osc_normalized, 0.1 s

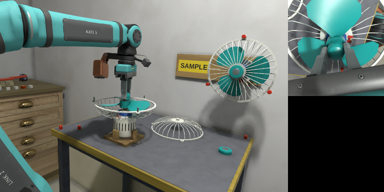R 356 -2 1032, 1 0 -100, -94 -35 -1, 32. Camera -216 -491 1185, 80 56 -20, 58 -81 6

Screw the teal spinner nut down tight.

[0.000, 0.000, 0.000, -0.001, 0.000, -0.324, 0.53]
